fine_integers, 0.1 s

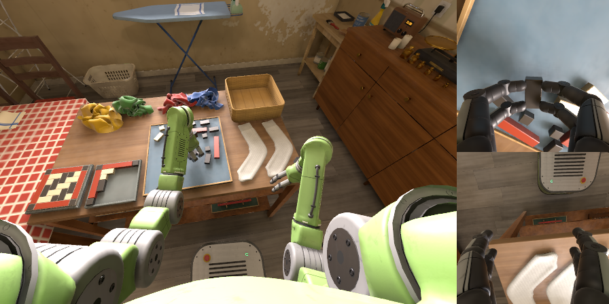R 360 -286 71, 0 0 -100, 0 100 0, 126, tips 18 -74 147, 18 74 147, -18 74 147, -18 -74 147. L 557 134 42, 0 0 -100, 75 66 0, 21, tips 18 19 129, 18 -17 130, -18 -18 130, -18 18 130. Base. Camera 104 -6 741, 55 -4 -84, -8 -100 0
35967,-28560,7070,6,-31396,-10,12610,1842,-7383,14667,1842,7365,14673,-1842,7365,14673,-1842,-7365,14673,55715,13380,4158,-12941,-28602,5,2073,1842,1929,12945,1842,-1744,12991,-1842,-1803,13008,-1842,1832,13047,0,0,0

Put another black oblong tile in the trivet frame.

35936,-28532,7091,5,-31391,5,12610,1842,-7381,14668,1842,7362,14675,-1842,7362,14674,-1842,-7362,14674,54791,16895,5160,-11421,-29232,4,577,1842,1686,12851,1842,-1141,12740,-1842,-1152,12709,-1842,1083,12647,-22,16,-1
